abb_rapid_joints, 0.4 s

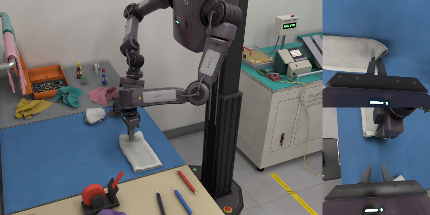R joints 37 56 -80 120 -32 -39 25, 368 -87 901, 32 34 -88, 94 0 34, 30. L joints 22 11 -38 74 -79 -68 112, 418 61 817, 0 0 -100, 1 -100 0, 7. Torso joints 863. Base. Camera 838 1335 1744, -35 -79 -50, -91 41 -1
T_ROB_R: MoveAbsJ [36.6,56.1,-80.3,119.8,-32.4,-38.8,25.1], vmax, fine, tool0;
T_ROB_R: g_MoveTo 30.4;
T_ROB_L: MoveAbsJ [22.2,11.1,-38.4,74.0,-78.8,-67.8,112.2], vmax, fine, tool0;
T_ROB_L: g_MoveTo 7.0;
Set_torso [863.0];
Set_base [0.0,0.0,0.0];

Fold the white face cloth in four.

T_ROB_R: MoveAbsJ [36.6,56.1,-80.3,119.8,-32.5,-38.9,25.2], vmax, fine, tool0;
T_ROB_L: MoveAbsJ [33.5,23.6,-53.9,84.0,-83.2,-47.1,129.2], vmax, fine, tool0;
T_ROB_L: g_MoveTo 4.4;
Set_base [0.0,0.1,0.0];
